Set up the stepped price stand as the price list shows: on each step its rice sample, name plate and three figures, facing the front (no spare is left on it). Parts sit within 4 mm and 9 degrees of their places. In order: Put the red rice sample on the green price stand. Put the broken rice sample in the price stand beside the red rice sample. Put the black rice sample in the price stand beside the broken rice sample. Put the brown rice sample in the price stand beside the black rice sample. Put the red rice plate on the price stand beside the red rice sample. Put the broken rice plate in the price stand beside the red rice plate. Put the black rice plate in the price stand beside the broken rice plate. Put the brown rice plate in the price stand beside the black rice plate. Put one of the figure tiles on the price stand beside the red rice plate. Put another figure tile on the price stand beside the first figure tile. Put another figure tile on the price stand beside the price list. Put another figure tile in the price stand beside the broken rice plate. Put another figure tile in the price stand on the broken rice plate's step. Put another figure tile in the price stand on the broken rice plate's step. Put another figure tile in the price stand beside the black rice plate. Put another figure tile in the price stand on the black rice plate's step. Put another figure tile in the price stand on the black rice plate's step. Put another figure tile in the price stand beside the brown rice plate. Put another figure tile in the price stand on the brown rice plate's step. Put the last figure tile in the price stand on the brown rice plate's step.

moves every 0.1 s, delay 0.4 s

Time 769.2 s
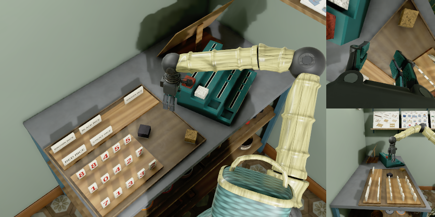C553 R503800484500600500466500406066e618706447

R477513484500496501500
R479512485500497501500
R480511486500498500500e466515512
R482510488500498500500
R484510490500498501500
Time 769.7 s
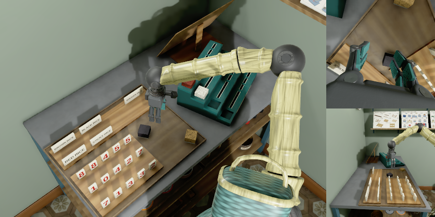C553 R488808475500600500474500404066e602706449

R487508491500498501500
R489506491
R491506493
R493506495
R497506497
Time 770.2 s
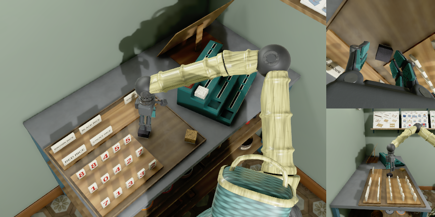C553 R479813469500600500477500403066e593707450

R499504498
R500502498
hold
hold
hold
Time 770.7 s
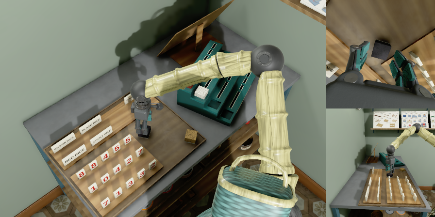C553 R475817467500600500478500402066e588707451

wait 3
R500505499
R500511499
R500517499e482521512
R500520499e482523513
R500518499e482521512
R500512499501500500500e484518510
